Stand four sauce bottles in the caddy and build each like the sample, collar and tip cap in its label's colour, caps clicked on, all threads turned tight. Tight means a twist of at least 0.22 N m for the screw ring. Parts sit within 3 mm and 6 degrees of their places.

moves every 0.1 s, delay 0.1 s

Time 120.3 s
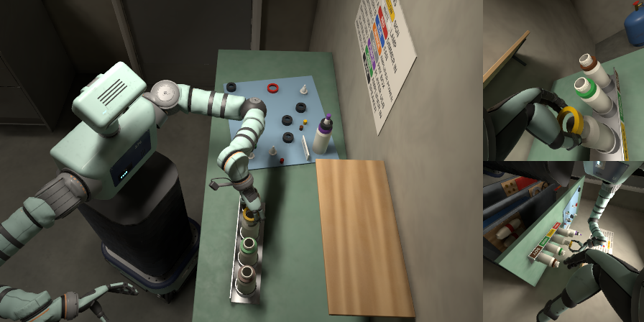C557 R424768306576553462544500590081t513490603i518589604m503590605e317761327 L510782381500600500434500575044t512490605i520434605m505433605e513759468

L500504502
L499504501
L499504501
L500504501
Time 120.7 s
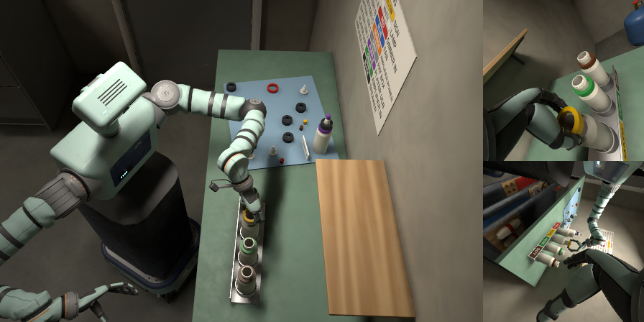C557 R424768306576553462544500590081t513490603i518589604m503590605e317761327 L510784381500600500434500575044t512490605i520434605m505433605e513760469

L500504502t502483497
L500504502
L500504501
L499504501
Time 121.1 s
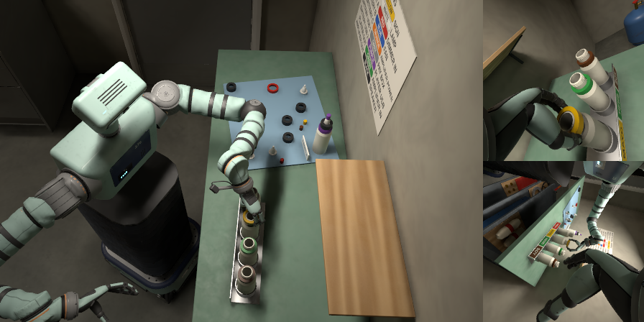C557 R424768306576553462544500590081t513490603i518589604m503590605e317761327 L510787381500600500434500575044t513490604i520434605m505433605e513762469

L499504502
L500504502
L500504501e499508499
L499504501
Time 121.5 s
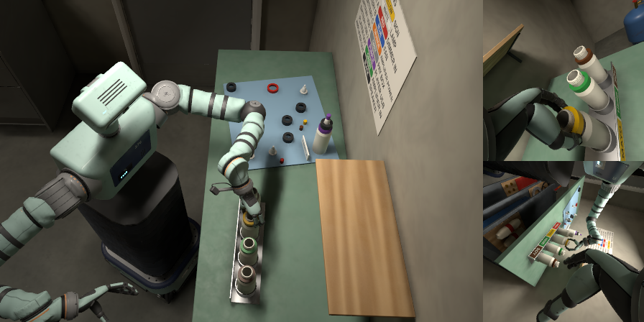C557 R424768306576553462544500590081t513490603i518589604m503590605e317761327 L510789381499600500434500575044t513490604i520434605m505433605e513764469

L499503501
L500502501
L500502502
L499501502
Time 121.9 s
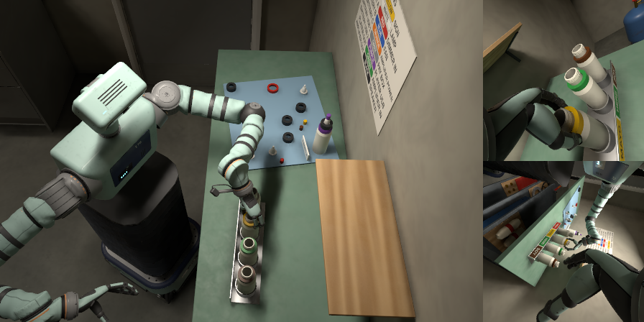C557 R424768306576553462544500590081t513490603i518589604m503590605e317761327 L510791381499600500434500575044t513490604i520434605m505433605e513765469

hold
L500500501
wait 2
Lt500487499i500506500m500507499
Lt500496500i500502500m500502500
Lt500501500i500499500m500499500
Lt500501500
Lt500501500i500498500m500498500
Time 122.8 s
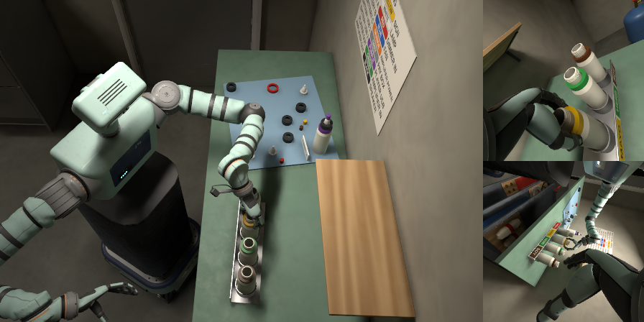C557 R424768306576553462544500590081t513490603i518589604m503590605e317761327 L510791381500600500434500575047t513492604i520433605m505432605e513766469

Lt500502500i500497500m500498500
L499498502t500505500i500493500m500494500
Lt500508500i500490500m500491500
Lt500506500m500492500
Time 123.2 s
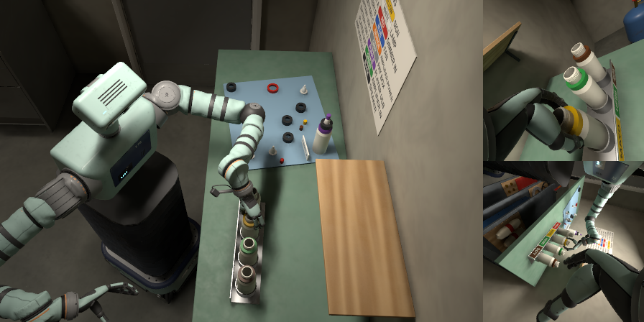C557 R424768306576553462544500590081t513490603i518589604m503590605e317761327 L510791381500600500434500575062t513498604i520424606m505424605e513766469

L500498501
hold
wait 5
L499496501
L499487501
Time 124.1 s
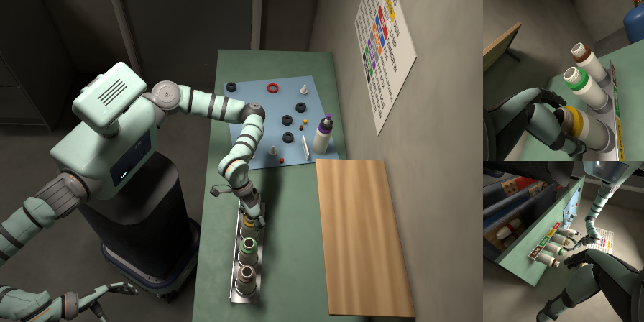C557 R424768306576553462544500590081t513490603i518589604m503590605e317761327 L510791381499600500434500575066t513500604i520422605m505422605e513765469

L500478503500502499500
L502473512500505500500
L504471523500508500500
L506477537500510500500
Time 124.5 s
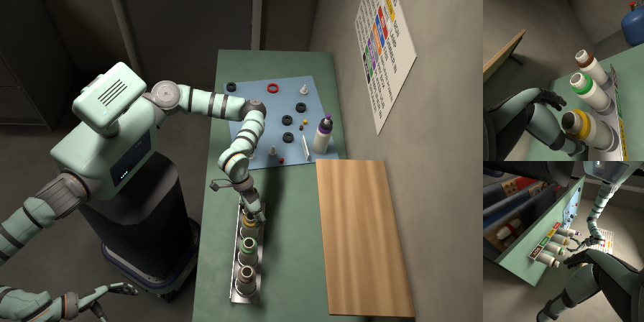C557 R424768306576553462544500590081t513490603i518589604m503590605e317761327 L510782384500600500438500579066t513500604i520422605m505421605e514759474

L509485548500510500500
L510491553500510500500e494503552
L510496554501509501500e490505554
L510501554501508501500e485504554
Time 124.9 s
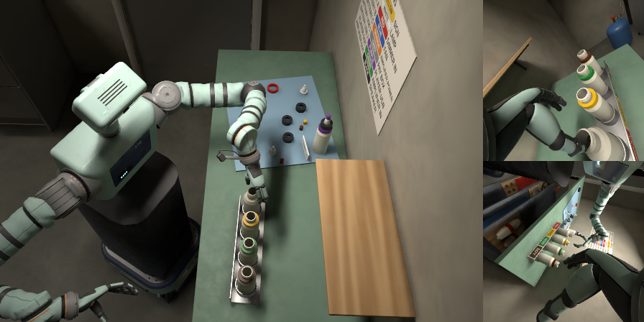C557 R424768307576553462544500590081t513490603i518589604m503590605e317761327 L515776404501600499451501587066t513500604i520422605m505421605e512759497

L510504554501507500500
L510506554501506500500
L510509554501506501500
L509511553501505501500e469497546
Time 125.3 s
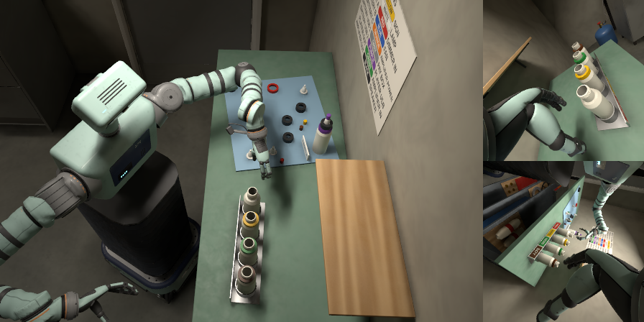C557 R424768307576553462544500590081t513490603i518589604m503590605e317761327 L519778428500600499460501592066t513500604i520422605m505421605e501758522

L509513553501503500500e466499543
L510514552501502500500e466501537
L510515552501502500500e467510531
L509516552e470522523
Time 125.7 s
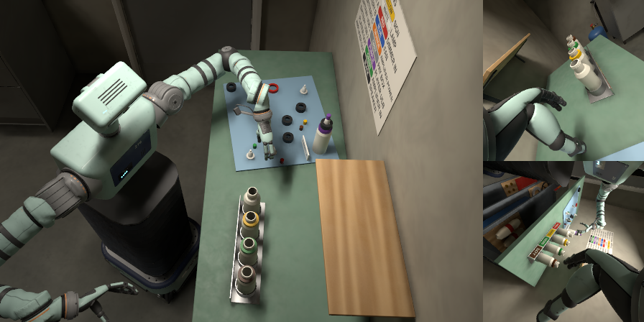C557 R424768307576553462544500590081t513490603i518589604m503590605e317761327 L524784450501600499465501594066t513500604i520422605m505421605e486761538

L508517552e471527519
L508518552501498501500e472525515
L508518552501497501500e473523512
L508518552502497500500e474520510
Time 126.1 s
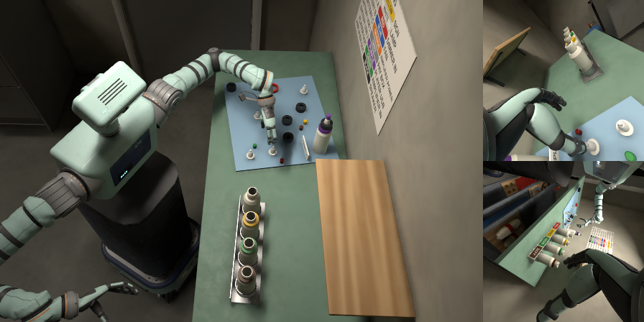C557 R424768307576553462544500590081t513490603i518589604m503590605e317761327 L528792473500600498465501594066t513500604i520421605m505421605e473773546

L507519551502496500500e476518508
L507518551501495500500e478516506
L507518552501494500500e480512505
L507518552502492501500e483511503
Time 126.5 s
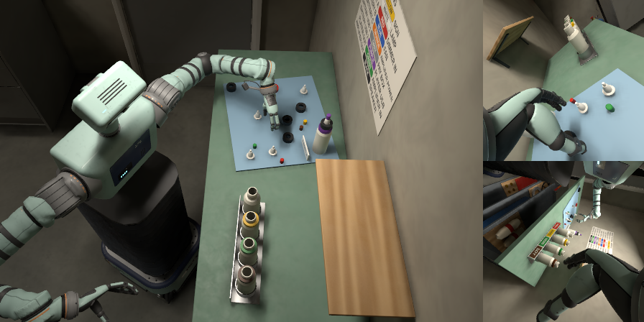C557 R424768307576553462544500590081t513490603i518589604m503590605e317761327 L532800495500600499459501591066t513500604i520421605m505421605e463781549

L506517552502492501500
L505516552501491500500
L505515553501490500500
L505514554501489500500
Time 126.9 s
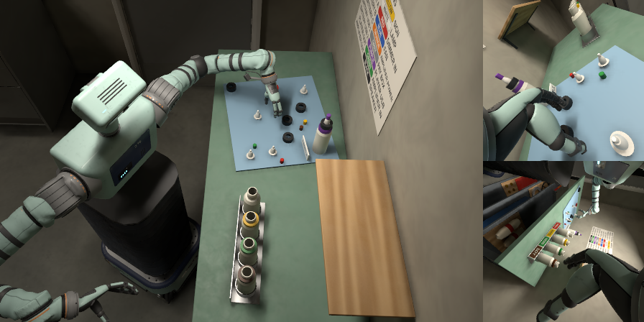C557 R424768307576553462544500590081t513490603i518589604m503590605e317761327 L536807517500600499448501585066t513500604i520421605m505421605e457784550

L505512554501488500500
L504510554501487500500
L503508554501486500500e500501500
L502505552502486500500e502500500
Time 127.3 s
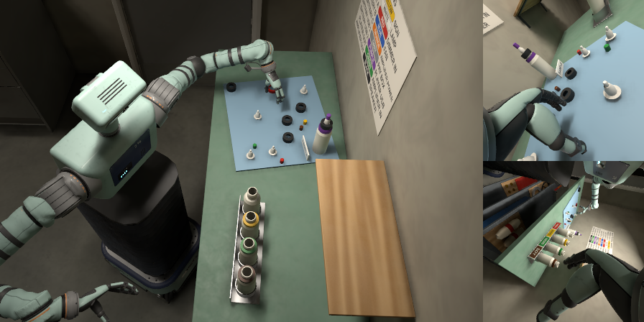C557 R425768307576553462544500590081t513490603i518589604m503590605e318761327 L539813544500600499432501573066t513500604i520421605m505421605e456785550

L501503548502487500500
L500502536501490500500
L500502523501492500500
L499501512
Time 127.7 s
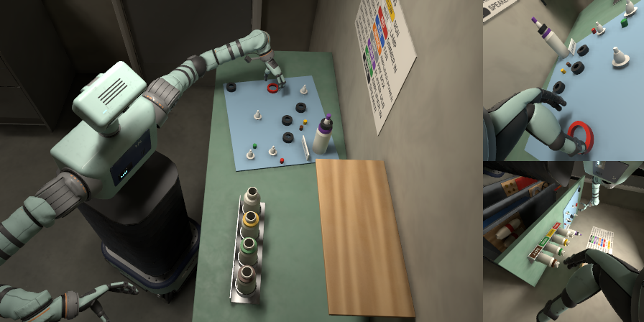C557 R425768307576553462544500590081t513490603i518589604m503590605e318761327 L540814559500600499421501562066t513500604i520421605m505421605e457784550

hold
L499499501
hold
L499500500
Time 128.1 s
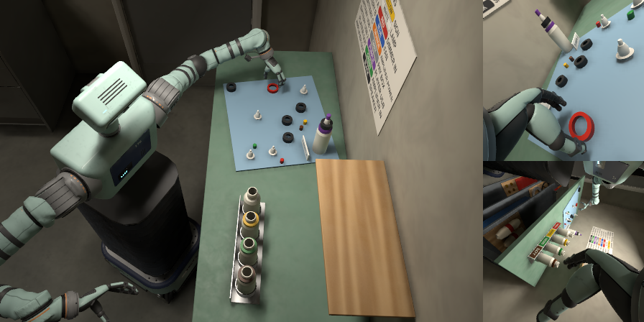C557 R425768307576553462544500590081t513490603i518589604m503590605e318761327 L540815560500600500421500561066t513500604i520421605m505421605e457784550

L499505500
L500511500
L500515500
L500516499
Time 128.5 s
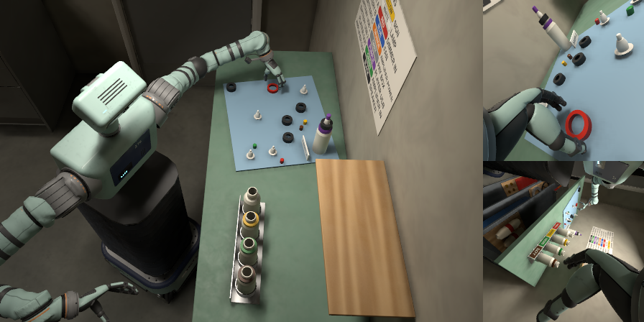C557 R425768307576553462544500590081t513490603i518589604m503590605e318761327 L540820560500600500421500561066t513500604i520421605m505421605e457786549

L500513500
L499509500
L498504500
L499500500
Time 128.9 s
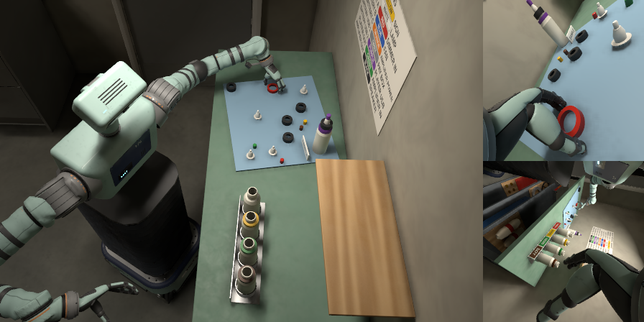C557 R425768307576553462544500590081t513490603i518589604m503590605e318761327 L540825560500600500421500561066t513500604i520421605m505421605e458788548

hold
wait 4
L498498500
hold
hold
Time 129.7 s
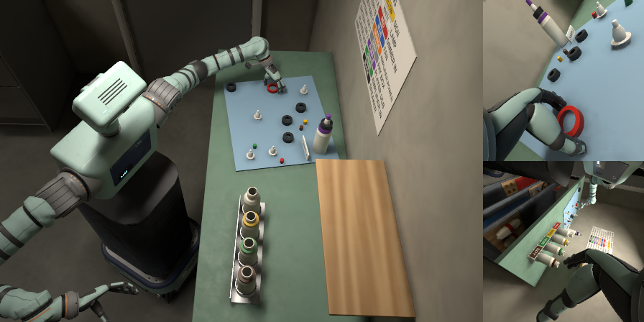C557 R425768307576553462544500590081t513490603i518589604m503590605e318761327 L540825560500600500421500561066t513500604i520421605m505421605e457788548

hold
Lt500494500i500504500m500505500
hold
Lt499494500i500504500m500505500
Lt499495500i500504500m500505500
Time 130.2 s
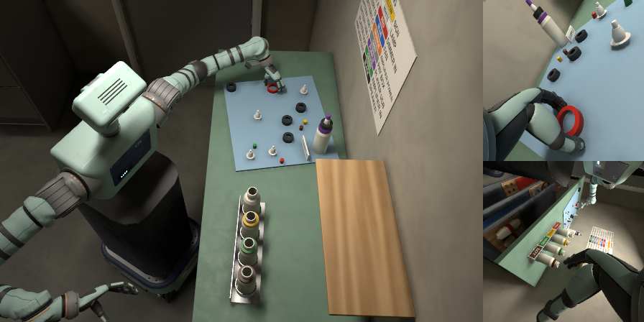C557 R425768307576553462544500590081t513490603i518589604m503590605e318761327 L540825560500600500421500561057t513495604i520425605m505426605e457788548

Lt500495500i500505500m500505500
Lt500495500m500505500
Lt500495500i500505500m500505500
Lt500501500i500505500m500501500
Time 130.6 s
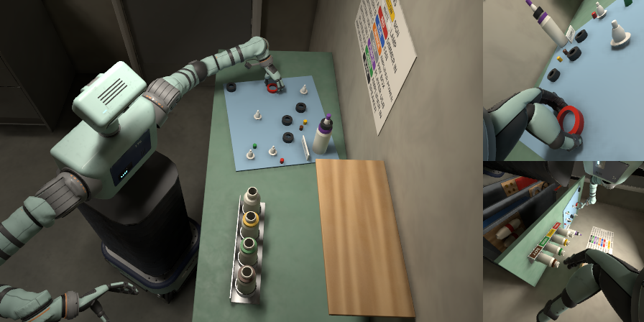C557 R425768307576553462544500590081t513490603i518589604m503590605e318761327 L540825560500600500421500561047t513491604i520431605m505431605e457788548

Lt500501500i500505500
Lt500495500i499501500m500502500
Lt501487499i499502500m500505499
Lt501481497i499505499m500508498
Lt501482498i499507499
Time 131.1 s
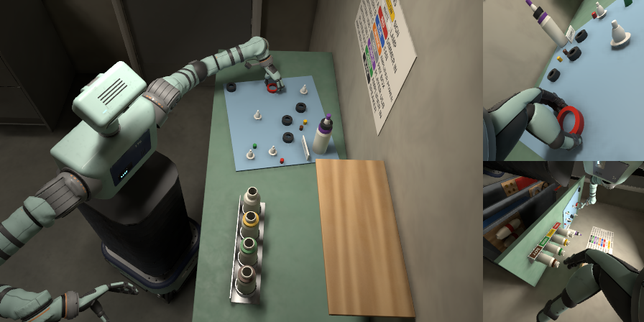C557 R425768307576553462544500590081t513490603i518589604m503590605e318761327 L540825560500600500421500561045t513489604i520432606m505432605e457788548

Li499509499m500510498
L500494497500501500500
L500488492500503501500
L500485482500507500500t500483497
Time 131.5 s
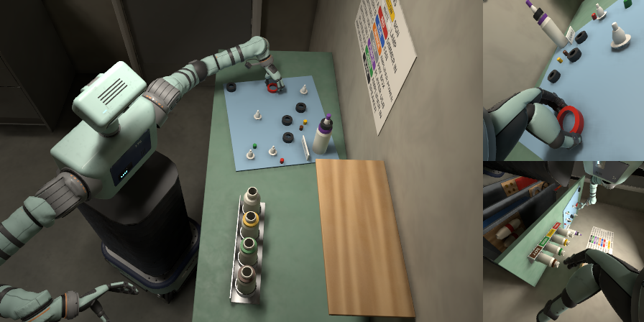C557 R425768307576553462544500590081t513490603i518589604m503590605e318761327 L540822558499600500422499562045t513490605i520432605m505432605e458787548

L501485467500511500500
L501485456499513500500
L500485451499514500500
L499485450499514500500
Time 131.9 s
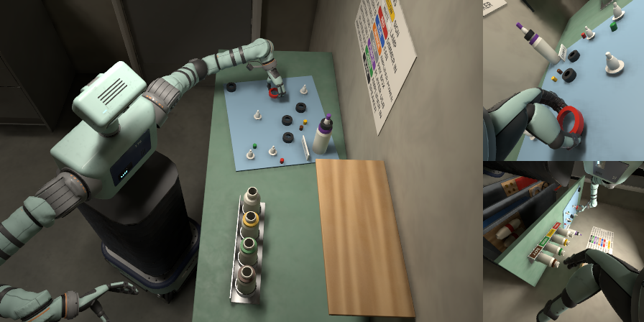C557 R425768307576553462545500590081t513490603i518589604m503590605e318761327 L541817541500600501435499576045t513489604i520432605m505432605e458786548

L499484449499512500500e507499497
L498483449499511500500e509499497
L497483450499510500500
L496483450499509500500
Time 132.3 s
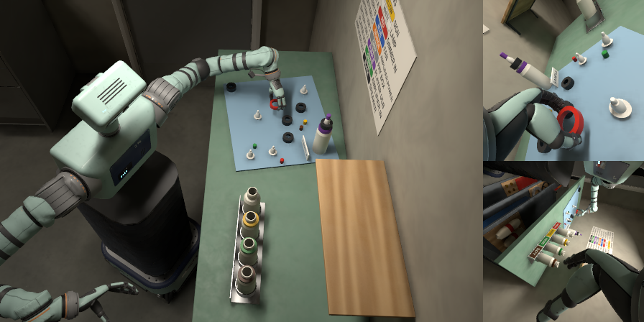C557 R425768307576553462545500590081t513490603i518589604m503590605e318761327 L540810518500600501449499586044t513489604i520432605m505432605e461785548

L495481449498508500500
L494481450498506500500
L494481451499505500500e517491495
L493481451499504500500e519491493
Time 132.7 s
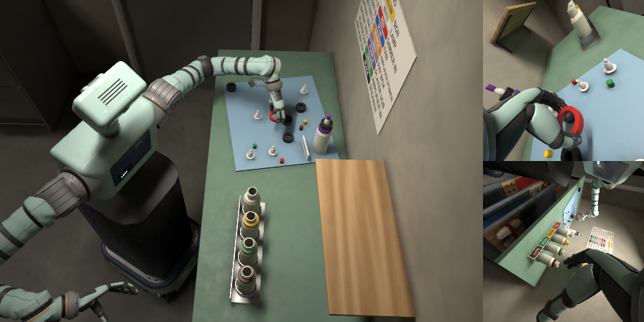C557 R424768307576553462545500590081t513490603i518589604m503590605e317761327 L537802493499600501458499591044t513489604i520432605m505432605e468781546

L493481450499503500500e520489493
L492481450e521488492
L491481450e522485491
L490481451498499500500
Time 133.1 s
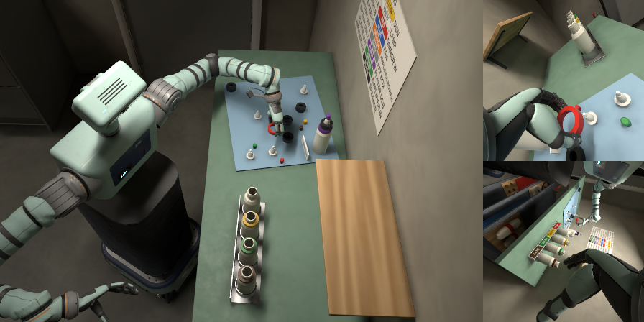C557 R425768307576553462545500590081t513490603i518589604m503590605e317761327 L534795474499600501460498592044t513489604i520432605m505432605e477774543

L489481452498498500500
L489481451499497499500
L488481451499495499500e527478481
L487481451498494500500e528484476
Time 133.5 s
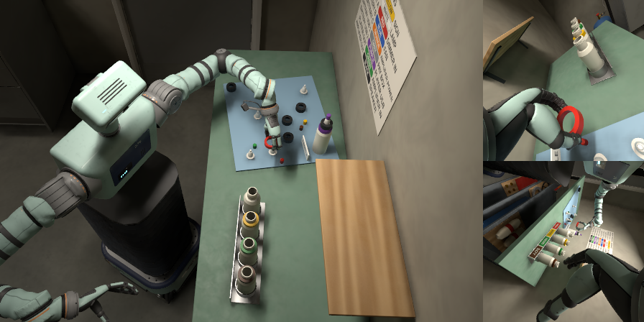C557 R424768307576553462545500590081t513490603i518589604m503590605e317761327 L529788452500600502455498589044t513489604i520432605m505432605e489763536

L486482451498493500500e530489470
L486483451499492499500e531494465
L485484451498491500500e531498457
L483484451498490500500e530499452
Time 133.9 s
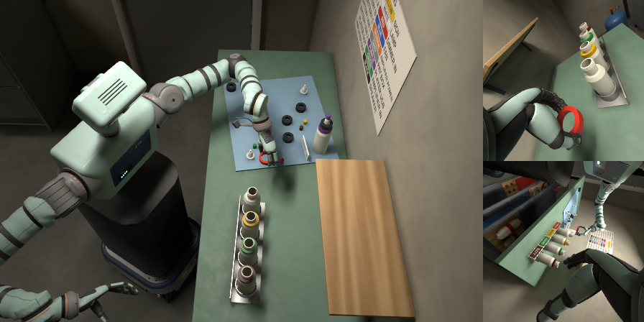C557 R425768307576553462545500590081t513490603i518589604m503590605e317761327 L523782431499600501444499583044t513489604i520432605m505432605e502760520

L482486451499488499500e528497447
L482490452499487499500
L482493455499488500500
L484499465499489500500
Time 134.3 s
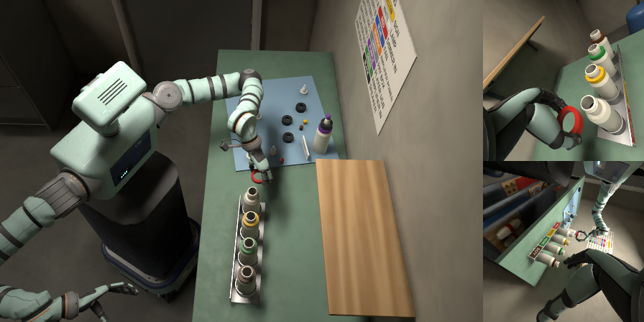C557 R424768306576553462545500590081t513490603i518589604m503590605e317761327 L515778409499600501430499571044t513489604i520432605m505432605e512756496

L490504479499492499500
L495505492499496499500
L498502499499498500500
hold
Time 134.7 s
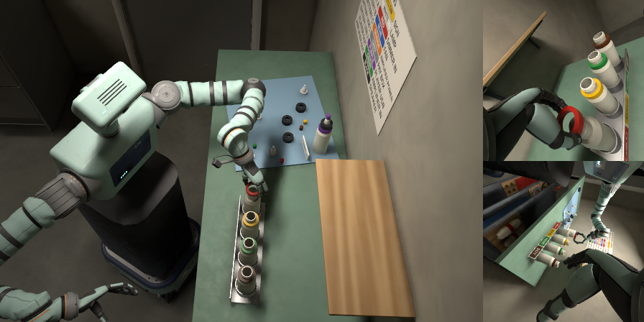C557 R424768306576553462544500590081t513490603i518589604m503590605e317761327 L512780403500600500424500565044t513489604i520432605m505432605e514756489

hold
hold
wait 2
L500499503
hold
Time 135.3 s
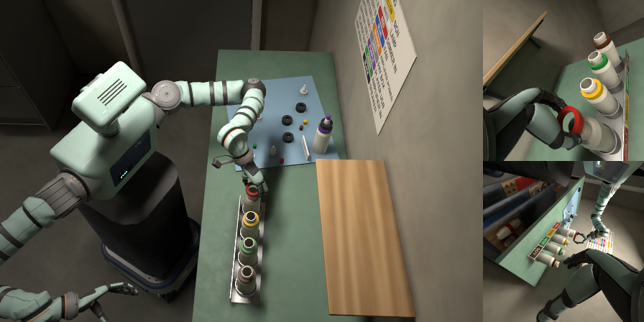C557 R424768306576553462544500590081t513490603i518589604m503590605e317761327 L512780403500600500424500565044t513489604i520432605m505432605e513756489

hold
hold
L499499501
L497499502
L497501502
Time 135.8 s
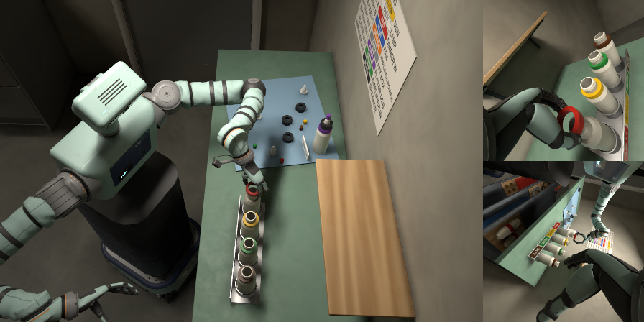C557 R424768306576553462544500590081t513490603i518589604m503590605e317761327 L512780404500600500424500565044t513489604i520432605m505432605e513756489

L498503501
L499504501
L500504502
L500504502
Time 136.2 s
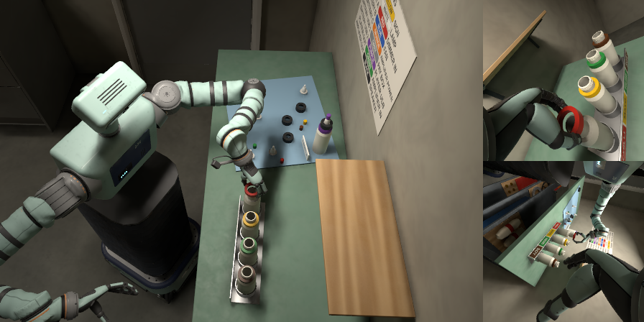C557 R424768306576553462544500590081t513490603i518589604m503590605e317761327 L512782404500600500424500565044t513489604i520432605m505432605e513757489

L499503501
L499504501
L499505501
L500504502
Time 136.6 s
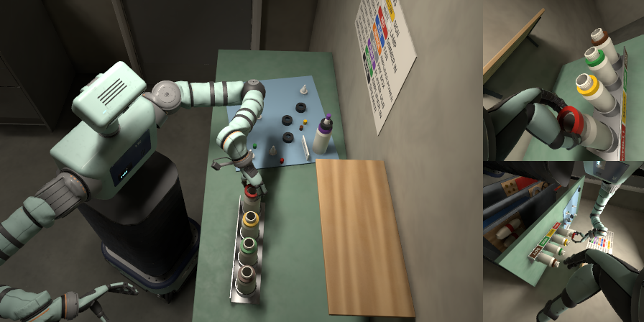C557 R424768306576553462544500590081t513490603i518589604m503590605e317761327 L512785404500600500424500565044t513489604i520432605m505432605e513759489

L500504502
L499504501
L499504501
L500504501
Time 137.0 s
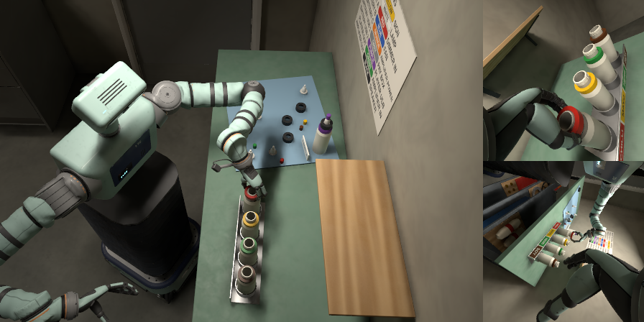C557 R424768307576553462544500590081t513490603i518589604m503590605e317761327 L512787404500600500424500565044t513489604i520432605m505432605e513760490

L500504501
L499504502
L499504502e499508499
L500504501i500508499m499509498
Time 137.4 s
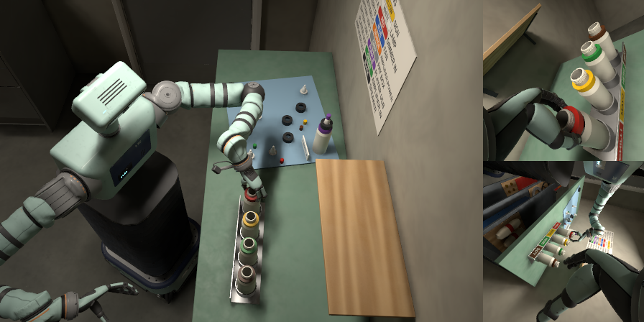C557 R424768306576553462544500590081t513490603i518589604m503590605e317761327 L511789404500600500424500565044t513489604i520432605m505432605e513763490

L500503501
L500501501
L499501501
L499501501
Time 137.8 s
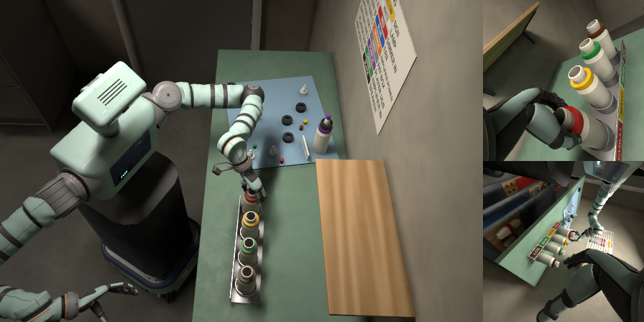C557 R424768306576553462544500590081t513490603i518589604m503590605e317761327 L512791404500600500424500565044t512489604i520433605m504432605e513764490

hold
hold
L500499501
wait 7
Lt501485498i499506500m500508499
Lt500494500i500502500m500503500
L499500502t500501500i500499500m500499500
Lt500501500
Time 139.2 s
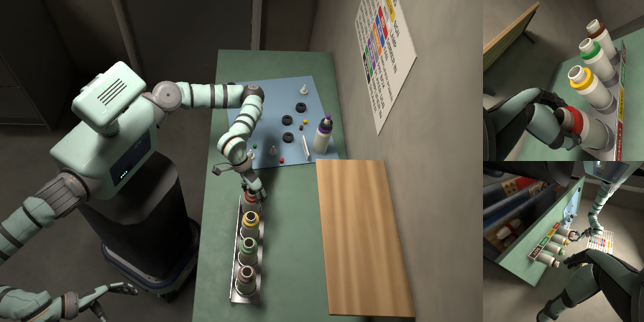C557 R424768306576553462544500590081t513490603i518589604m503590605e317761327 L512791404500600500424500565046t512490604i521432605m504431605e513764490

Lt500502500i500498500m500499500
Lt500502500i500498500m500498500
L500499501t500504500i500495500m500495500
Lt500509500i500491500m500491500
Lt500507500m501493500
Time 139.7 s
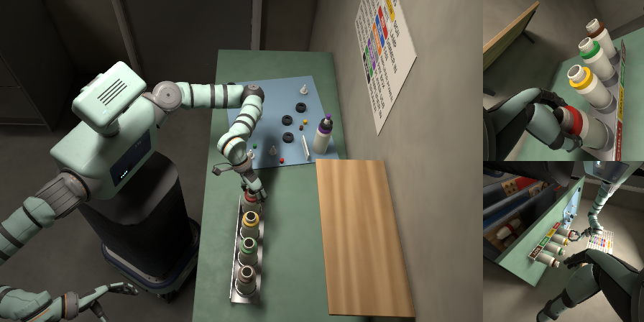C557 R424768306576553462544500590081t513490603i518589604m503590605e317761327 L512791404500600500424500565057t512495604i521426605m504426605e513764490

hold
Li499499500
Lt501501500
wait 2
L499497501
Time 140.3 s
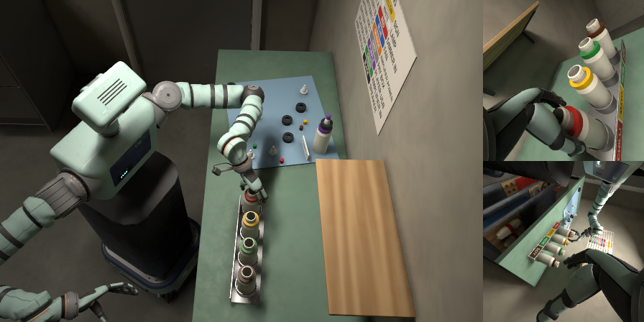C557 R424768306576553462544500590081t513490603i518589604m503590605e317761327 L512791404500600500424500565066t513500604i520422605m505422605e513764490

L499489501500501500500
L500479502500502500500
L500473507500505500500
L499472514500509500500
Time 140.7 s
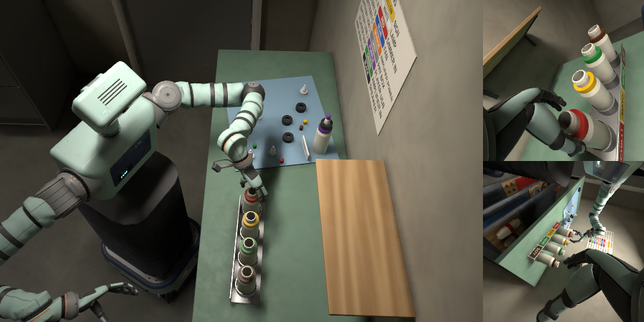C557 R424768306576553462544500590081t513490603i518589604m503590605e317761327 L512784405500600500427500568066t513500604i520422605m505422605e513759491

L499477528500512500500
L501484542500512500500
L503495549500511500500e480500554
L504505550500510501500e474505555
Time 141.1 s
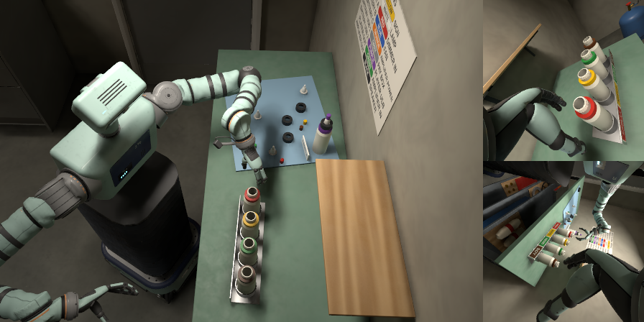C557 R424768307576553462544500590081t513490603i518589604m503590605e317761327 L512777420500600500440500580066t513500604i520422605m505422605e508756510

L505515548501509501500
L505523545501507500500
L504528542501504500500
L502531540501502501500e465503537
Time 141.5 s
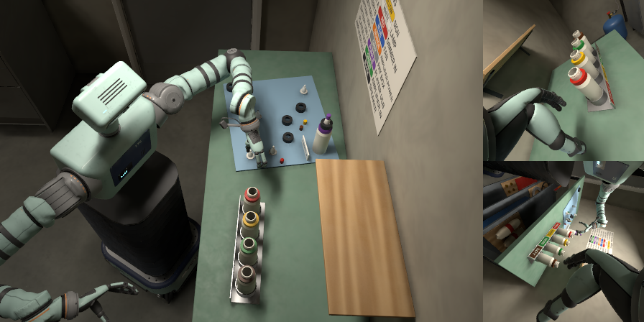C557 R424768307576553462544500590081t513490603i518589604m503590605e317761327 L515789442500600500449500586066t513500604i520422605m505422605e492756533

L500532539e466517532
L498532539500499500500e464528528
L495530540501497500500e462532524
L493526539501495500500
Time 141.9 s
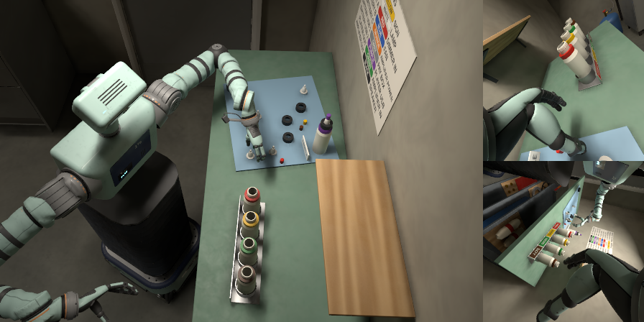C557 R424768307576553462544500590081t513490603i518589604m503590605e317761327 L514802459500600499448500585066t513500604i520422605m505422605e476767545

L493521531501495500500
L494516520501496500500
L496509510
hold
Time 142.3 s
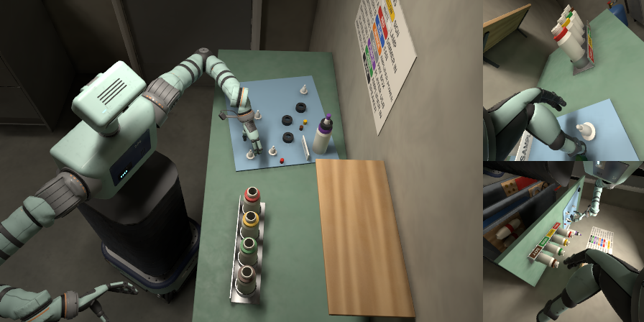C557 R424768307576553462544500590081t513490603i518589604m503590605e317761327 L512808467500600500444500583066t513500604i520422605m505422605e465775550

hold
hold
L499499501
hold
L499502500t500495500i500504500m500504500
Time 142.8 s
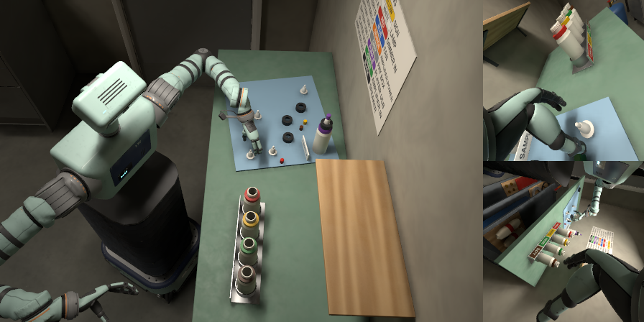C557 R424768307576553462544500590081t513490603i518589604m503590605e317761327 L512809467500600500444500583066t513500604i520422605m505422605e465775550

L499510500t500490500i500509500m500510500
L500517500t500488500i500511500m500512500
L500521500t500499500i500499500m500501500
L499521500t500494500i500502500m500502500
